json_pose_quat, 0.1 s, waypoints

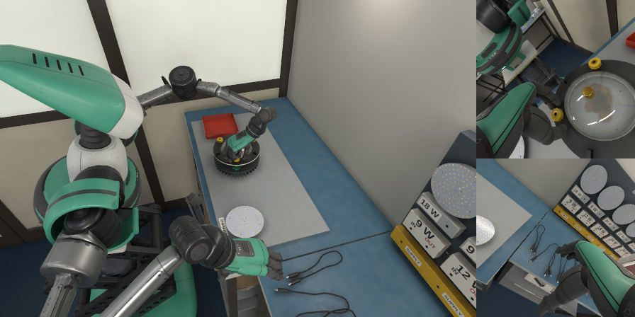R 387 -391 1017, 0 0 -100, 100 0 0, 96, tips 15 -12 123, 21 106 124, 4 106 125, -13 107 122, -28 104 102. L 497 102 899, 0 1 -100, 99 -14 0, 38, tips 15 -21 124, 24 -73 126, 6 -74 125, -10 -40 66, -21 -39 60. Base. Camera 296 -664 1605, 19 72 -67, 96 -27 -1
{"right": {"position": [0.387, -0.391, 1.017], "rotation": [0.001, -0.707, -0.707, 0.000], "gripper": 0.096, "thumb": [0.015, -0.012, 0.123], "index": [0.021, 0.106, 0.124], "middle": [0.004, 0.106, 0.125], "ring": [-0.013, 0.107, 0.122], "little": [-0.028, 0.104, 0.102]}, "left": {"position": [0.497, 0.102, 0.899], "rotation": [0.004, -0.755, -0.655, -0.003], "gripper": 0.038, "thumb": [0.015, -0.021, 0.124], "index": [0.024, -0.073, 0.126], "middle": [0.006, -0.074, 0.125], "ring": [-0.010, -0.040, 0.066], "little": [-0.021, -0.039, 0.060]}, "base": [0.000, 0.000, 0.000]}

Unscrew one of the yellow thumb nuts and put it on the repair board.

{"right": {"rotation": [0.000, -0.707, -0.707, 0.000]}, "left": {"position": [0.496, 0.102, 0.902], "rotation": [0.004, -0.752, -0.659, 0.000], "gripper": 0.029, "thumb": [0.015, -0.026, 0.124], "index": [0.024, -0.067, 0.126], "middle": [0.006, -0.069, 0.125], "ring": [-0.010, -0.041, 0.066]}}
